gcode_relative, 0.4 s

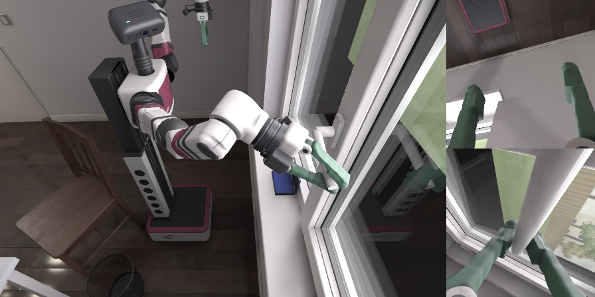R 581 -628 1345, 82 -41 -40, 34 -22 91, 8. L 274 289 1269, 0 0 -100, 0 100 0, 100. Camera 412 -875 1675, -6 71 -70, 100 3 -6

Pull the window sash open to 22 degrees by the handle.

T1 G91 G1 X0.9 Y1.4 Z16.8 A-7.3 B0.6 C0.6 S1.4
T2 G91 G1 X-0.1 Y-0.4 Z1.0
